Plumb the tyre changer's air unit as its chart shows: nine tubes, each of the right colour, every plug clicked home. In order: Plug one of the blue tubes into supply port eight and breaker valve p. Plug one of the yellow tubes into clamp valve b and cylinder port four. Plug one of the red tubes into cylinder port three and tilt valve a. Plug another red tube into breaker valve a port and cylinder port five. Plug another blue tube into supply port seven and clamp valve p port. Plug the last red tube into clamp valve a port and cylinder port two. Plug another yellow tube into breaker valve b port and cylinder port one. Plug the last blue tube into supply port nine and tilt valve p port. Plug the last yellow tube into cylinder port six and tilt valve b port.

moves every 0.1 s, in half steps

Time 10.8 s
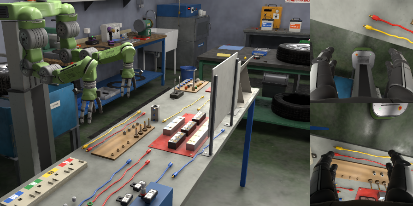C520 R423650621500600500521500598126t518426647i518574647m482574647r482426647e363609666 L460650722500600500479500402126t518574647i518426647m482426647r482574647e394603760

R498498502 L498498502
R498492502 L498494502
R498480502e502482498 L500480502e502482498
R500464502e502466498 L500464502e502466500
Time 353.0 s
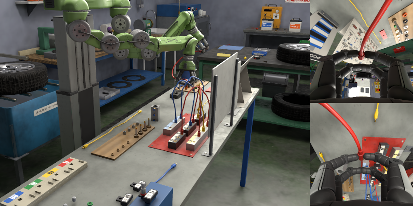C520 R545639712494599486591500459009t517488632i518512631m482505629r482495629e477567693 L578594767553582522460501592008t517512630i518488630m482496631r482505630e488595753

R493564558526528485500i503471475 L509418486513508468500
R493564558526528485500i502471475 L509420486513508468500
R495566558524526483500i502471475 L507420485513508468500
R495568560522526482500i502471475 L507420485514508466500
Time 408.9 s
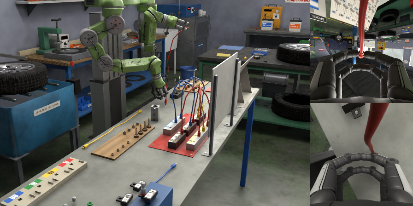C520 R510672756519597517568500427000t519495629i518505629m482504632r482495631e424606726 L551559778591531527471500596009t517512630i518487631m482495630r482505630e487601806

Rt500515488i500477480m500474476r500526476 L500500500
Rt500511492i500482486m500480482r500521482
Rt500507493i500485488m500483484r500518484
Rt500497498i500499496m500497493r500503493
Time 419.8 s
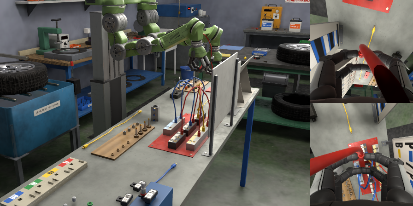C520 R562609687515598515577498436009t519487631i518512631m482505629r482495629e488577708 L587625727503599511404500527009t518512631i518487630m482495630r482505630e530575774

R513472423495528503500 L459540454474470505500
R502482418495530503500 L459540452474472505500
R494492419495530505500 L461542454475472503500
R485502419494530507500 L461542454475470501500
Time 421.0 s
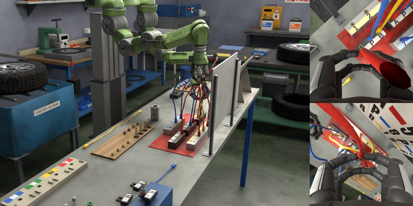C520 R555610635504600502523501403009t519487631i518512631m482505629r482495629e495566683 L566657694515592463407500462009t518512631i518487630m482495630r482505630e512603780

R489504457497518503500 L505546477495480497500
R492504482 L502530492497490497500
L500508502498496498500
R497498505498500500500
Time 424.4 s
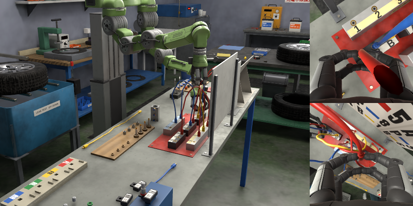C520 R554611629503600500515500401009t519487631i518512631m482505629r482495629e496564680 L569670689520591463412500453009t518512631i518487630m482495630r482505630e513605777

L491504514517500508500
L490504516522500511500
L490504516528500514500
L493502513531500517500
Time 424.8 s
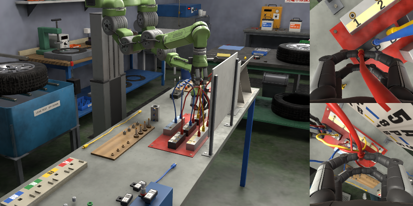C520 R554611629503600500515500401009t519487631i518512631m482505629r482495629e496564680 L568670691513596476412500453009t518512631i518487630m482495630r482505630e517599771

L493502511531500517500
L494500507522502511500
L494502507
L494504507
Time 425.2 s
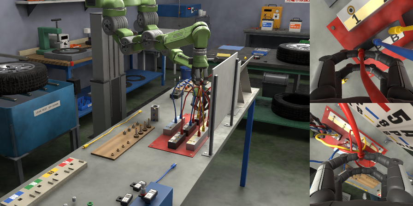C520 R554611629502600501515500401009t519487631i518512631m482505629r482495629e496564680 L568669691506599490411500454009t518512631i518487630m482495630r482505630e522590762

hold
hold
hold
hold
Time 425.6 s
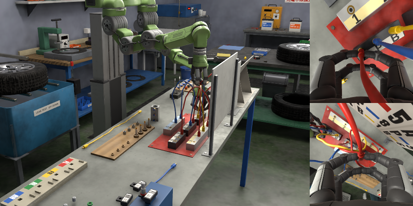C520 R554611629502600501515500401009t519487631i518512631m482505629r482495629e496564680 L568669691506599490411500454009t518512631i518487630m482495630r482505630e522590761

L494506507
L496512509
L494516509
L493520511
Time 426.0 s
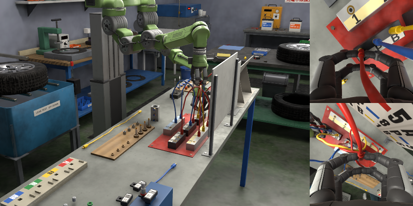C520 R554611629503600501515500401009t519487631i518512631m482505629r482495629e496564680 L568670691506599489411501454009t518512630i518487630m482495630r482505630e522590761

L493524513i500529477
L493528515
L491530514
L491526514
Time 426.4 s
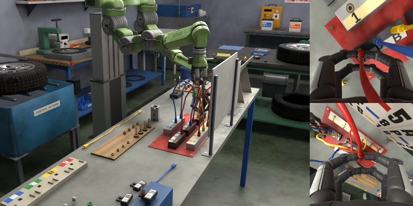C520 R554611629503600501515500401009t519487631i518512631m482505629r482495629e496564680 L568672692506599489411501454009t518512630i518486629m482495630r482505630e522591762

L490526516t500481486i500529479
hold
hold
L493524515
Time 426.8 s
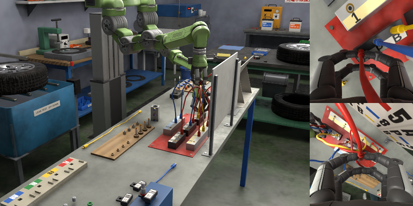C520 R554611629503600501515500401009t519487631i518512631m482505629r482495629e496564680 L568672691507599488411501454010t518512629i518486629m482495630r482505630e522591762

L493518513
L493512513
L493506511
L496504509503500503500
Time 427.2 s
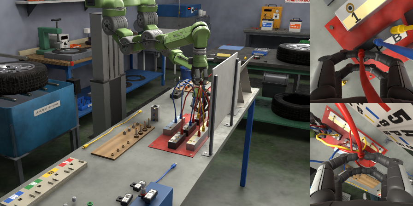C520 R554611629502600501515500401009t519487631i518512631m482505629r482495629e496564680 L568672691506599490411500454009t518512630i518486629m482495630r482505630e522591761

hold
hold
hold
hold
L499498504500500500500
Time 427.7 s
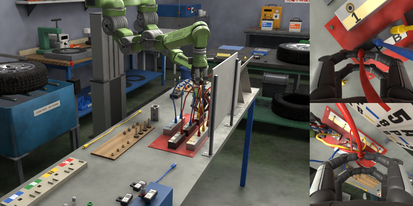C520 R554611629503600501515500401009t519487631i518512631m482505629r482495629e496564680 L568671691505599490411500454009t518512630i518486629m482495630r482505630e523590761

hold
hold
hold
L497500505t501487492i500521488m500520486r500480486
L496502507t500497498i500506498m500506497r500494497
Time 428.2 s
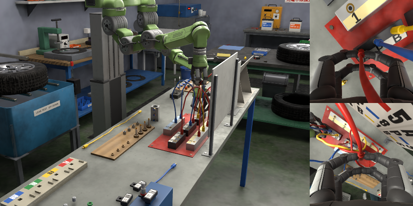C520 R554611629503600501515500401009t519487631i518512631m482505629r482495629e496564680 L568671691505599490411500454009t518512630i518487630m482495630r482505630e523590761

L494504509502500500500t500501500i500500501m500499500r500501500
L494506509t500502500i500499500m500498500r500502500
Lt500502500i500498500m500497499r500503499
L497500505t500503500i500498499m500497499r500503499
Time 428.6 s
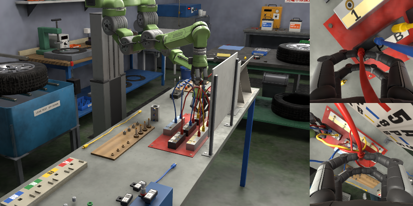C520 R554611629503600501515500401009t519487631i518512631m482505629r482495629e496564680 L567672692505599491411500454012t518514630i518485631m482493631r482507631e522590761

Lt500507500i500493500m500490500r500509500
Lt500509501i500489500m500485500r500514500
Lt500505500i500492500
Li500497500m500492500r500508500
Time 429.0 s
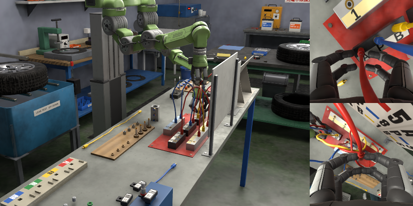C520 R554611629503600501515500401009t519487631i518512631m482505629r482495629e496564680 L567672692505599491411500454030t518522631i518476630m482480630r482519630e522590761

Li500502500
Lm500500501r500501500
Lm500501500
hold
L499488506498498500500
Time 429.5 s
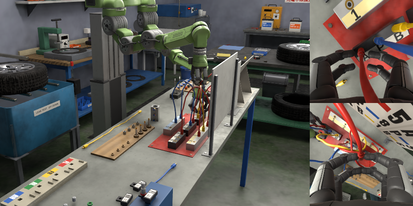C520 R554611629503600501515500401009t519487631i518512631m482505629r482495629e496564680 L567672692505599491411500454027t518522630i518478630m482478631r482522630e522590761

L501460513496494499500
L504436519493490496500
L507430532491490494500
L506438538489494493500
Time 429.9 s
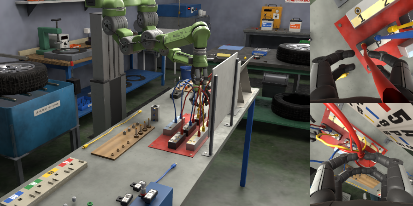C520 R554611629502600501515500401009t519487631i518512631m482505629r482495629e496564680 L568663694508599487414500449027t518522630i518478630m482478630r482522630e519591768

L504464528
hold
hold
hold
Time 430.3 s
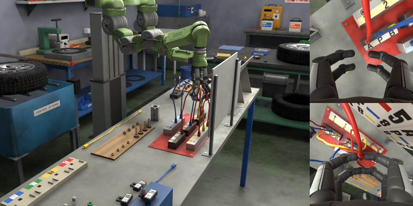C520 R554611629503600500515500401009t519487631i518512631m482505629r482495629e496564680 L569657699510598483415500448027t518522630i518478630m482478630r482522630e518592772

Ri499470476m500475479
L497496503
L497494505
Le500528500
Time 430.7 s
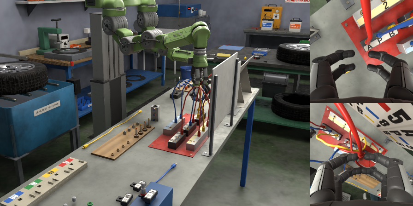C520 R554611629503600501515500401009t519487631i518512631m482505629r482495629e496564680 L569657698510598484415500448027t518522630i518478630m482478630r482522630e517591772

hold
L499500504
hold
hold
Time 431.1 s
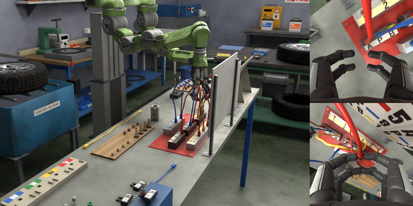C520 R554611629503600501515500401009t519487631i518512631m482505629r482495629e496564680 L569657698510598484415500448027t518522630i518478630m482478630r482522630e517593772

R504496517501504496500 L499492504
R516494538500508490500 L499482504
R533496563500516482500 L500470508
R547498582501522476500 L499462512500498500500
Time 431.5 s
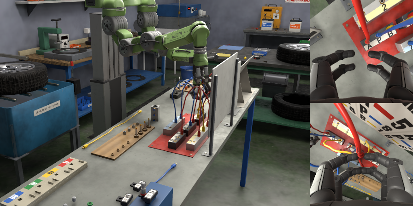C520 R557610633508600500511500401009t519487631i518512631m482505629r482495629e494567684 L569655698510598484415500448027t518522630i518478630m482478630r482522630e517592773

R556504590502526474500 L501462521502498500500
R562512590501530476500 L504466528503498503500
R566528580500534484500 L507474534505496503500
R568542571498536489500 L508482539505496503500
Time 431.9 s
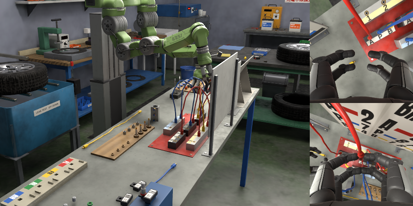C520 R571613653526597496487500401009t519487631i518512631m482505629r482495629e493576696 L570647704509599486416500446027t518522630i518478630m482478630r482522630e517589775

R563562555499536494500 L507488541505496503500
R552580540498534498500 L509488543505496503500
R534592522498532498500 L505490544
R515602507498528498500 L498490545
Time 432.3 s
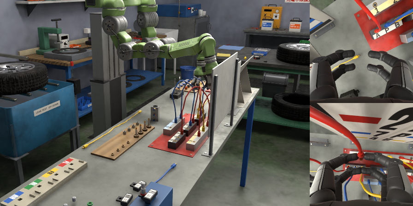C520 R583627661526596490465500406009t519487631i518512631m482505629r482495629e498582702 L572645711508599489417500444027t518522630i518478630m482478630r482522630e517589779

R497606493498522498500 L494488544
R487606487498518498500 L488484543500502500500
R472604486495516493500 L485484540497504497500
R460602487492516488500 L483484539495504497500
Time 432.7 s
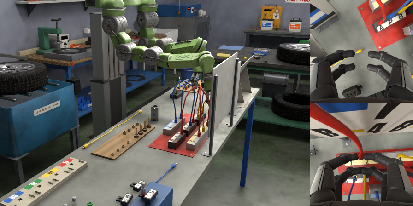C520 R582652659526595485449500414009t519487631i518512631m482505629r482495629e495593703 L570642721509599487416500445027t518522630i518478630m482478630r482522630e513591786

R455582492489512485500 L482486533495504497500
R455556498489508483500 L483488523495504497500
R469530503490504488500 L489494514
hold
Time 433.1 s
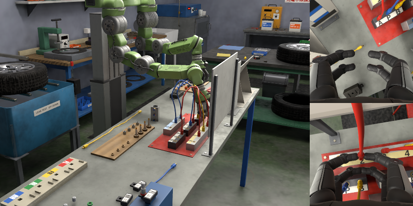C520 R574665658534591477443500418009t519487631i518512631m482505629r482495629e483606708 L567639726511598483415500447027t518522630i518478630m482478630r482522630e509592792

hold
R500502500
hold
Re500516498 Le503526497
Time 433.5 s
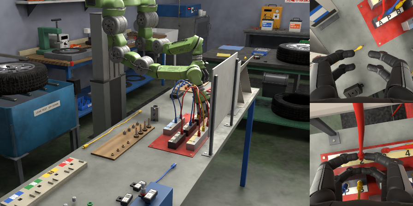C520 R574666658535591476443500418009t519487631i518512631m482505629r482495629e483606708 L567640726510598484415500447027t518522630i518478630m482478630r482522630e509592792

hold
hold
Ri499470475
hold
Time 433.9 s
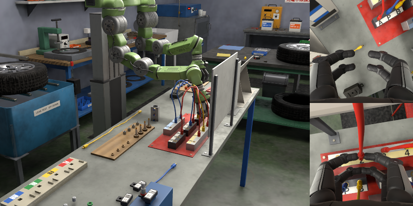C520 R574665658535591476443500418009t519487631i518512631m482505629r482495629e483608709 L567639726510598484415500447027t518522630i518478630m482478630r482522630e509594792

hold
hold
hold
hold
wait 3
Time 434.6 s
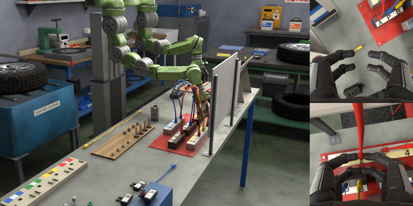C520 R574665658535591476443500418009t519487631i518512631m482505629r482495629e483608709 L567639726510598484415500447027t518522630i518478630m482478630r482522630e509594792

R512498492
R521498486
R519504488
R508510494
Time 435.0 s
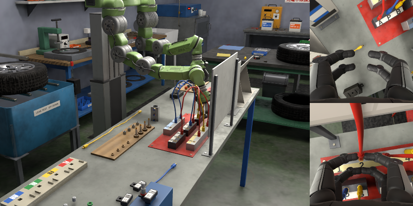C520 R577666656534591476443500418009t519487631i518512631m482505629r482495629e486606706 L567639726510598484415500447027t518522630i518478630m482478630r482522630e509594792

R500512500500500498500
R495512505
hold
hold
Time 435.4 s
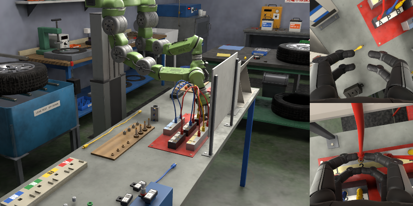C520 R577668656535591476443500418009t519487631i518512631m482505629r482495629e486607706 L567639726510598484415500447027t518522630i518478630m482478630r482522630e509594792

hold
hold
hold
R498498502
Ri499470475
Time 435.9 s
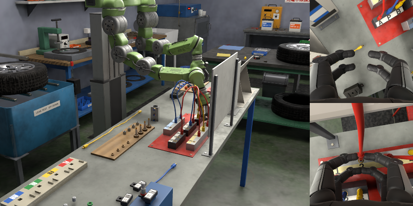C520 R577668656535591476443500418009t519487631i518512631m482505629r482495629e486607706 L567639726510598484415500447027t518522630i518478630m482478630r482522630e509594792

R498496502i499470475
Ri499470475
Ri499470475
Ri499470475
Ri499470475
R498500502i499470475
R497506503i499470475
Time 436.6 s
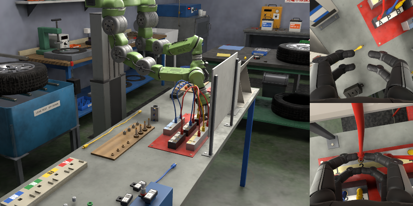C520 R577668656535591476443500418009t519487631i518512631m482505629r482495629e486607706 L567639726510598484415500447027t518522630i518478630m482478630r482522630e509594792

R495510505i499470475
R495510505i499470475
R492510506503500505500i499470475
R488506510508500512500i499470475
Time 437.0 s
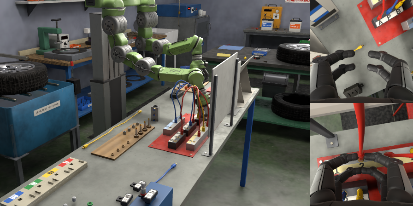C520 R577670657535591477443500418009t519487630i518512631m482505629r482495629e486607706 L567639726510598484415500447027t518522630i518478630m482478630r482522630e509594792

R483506511512500519500i499470475
R481506512515498524500i499470475
R483504513519498527500i499470475
R485504511522500531500t500518487i499470475
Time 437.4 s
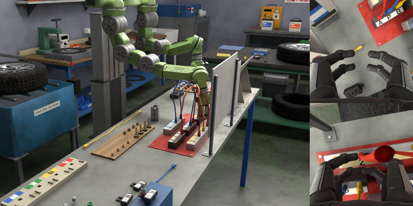C520 R574670658521597486444500417009t519487630i518512631m482505629r482495629e493600703 L567639726510598484415500447027t518522630i518478630m482478630r482522630e509594792

R490502508519500527500i499470475
R495500505i499470475
R495502503i499470475
R495502503502500502500i499470476
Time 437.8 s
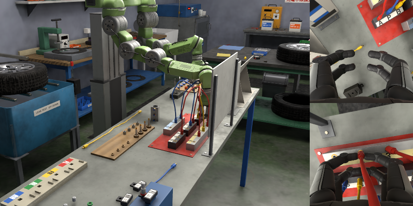C520 R574670658510599494444500417009t520487630i518512631m482505629r482495629e500592698 L567640726510598484415500447027t518522630i518478630m482478630r482522630e509594792

Ri499470476
Ri499470476
Ri499470476
Ri499470476
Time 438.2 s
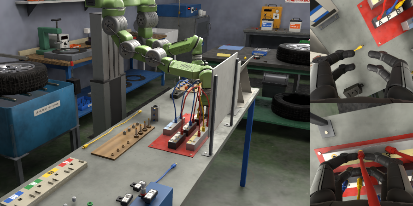C520 R574670658509599494444500417009t520487630i518512631m482505629r482495629e500592698 L567639726510598484415500447027t518522630i518478630m482478630r482522630e509594792

R495504505
R494508507
R492512508
R490518508
R490522510
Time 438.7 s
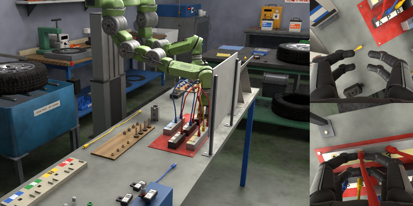C520 R573670659510599494443500417009t520487630i518512631m482505629r482495629e500592698 L567639726510598484415500447027t518522630i518478630m482478630r482522630e509594792

R490526510
R488530510
R488532510t499519487i500471478
R486530509
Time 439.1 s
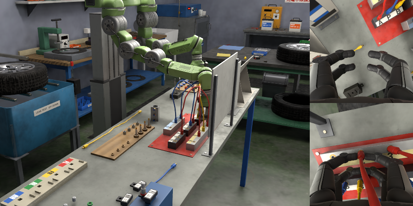C520 R573672659511599493444500417010t520487630i518513630m482505629r482495629e500593699 L567639726510598484415500447027t518522630i518478630m482478630r482522630e509594792

hold
R486526509
hold
hold
